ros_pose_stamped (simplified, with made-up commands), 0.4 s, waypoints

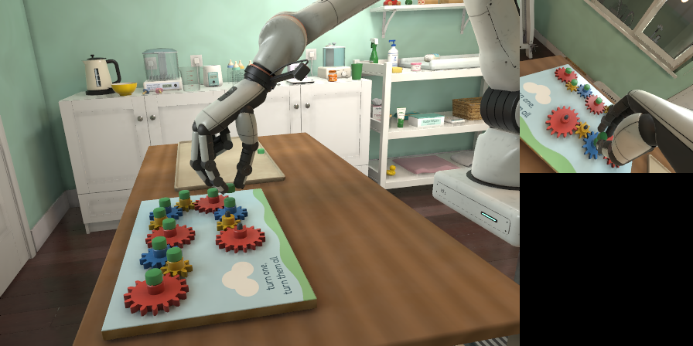R 739 65 97, -1 0 -100, 99 13 -1, 14, tips 21 48 176, 34 82 178, 9 84 178, -15 60 80, -31 60 72. Base. Camera 797 786 348, -15 -94 -31, -98 18 -5
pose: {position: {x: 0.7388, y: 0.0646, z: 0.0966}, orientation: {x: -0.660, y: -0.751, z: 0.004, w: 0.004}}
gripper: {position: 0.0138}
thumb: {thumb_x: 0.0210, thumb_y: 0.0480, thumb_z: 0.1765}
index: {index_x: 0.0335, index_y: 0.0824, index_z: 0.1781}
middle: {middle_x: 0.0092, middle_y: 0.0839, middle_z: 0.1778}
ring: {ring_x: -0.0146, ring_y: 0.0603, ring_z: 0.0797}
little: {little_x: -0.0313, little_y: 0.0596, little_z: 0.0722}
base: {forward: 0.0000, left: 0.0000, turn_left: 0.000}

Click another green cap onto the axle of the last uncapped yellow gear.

pose: {position: {x: 0.7494, y: 0.1114, z: 0.0846}, orientation: {x: -0.657, y: -0.754, z: -0.001, w: 0.002}}
gripper: {position: 0.0009}
thumb: {thumb_x: 0.0220, thumb_y: 0.0578, thumb_z: 0.1733}
index: {index_x: 0.0325, index_y: 0.0778, index_z: 0.1761}
middle: {middle_x: 0.0088, middle_y: 0.0793, middle_z: 0.1757}
ring: {ring_x: -0.0148, ring_y: 0.0607, ring_z: 0.0794}
little: {little_x: -0.0304, little_y: 0.0589, little_z: 0.0720}
base: {forward: 0.0000, left: 0.0001, turn_left: 0.000}
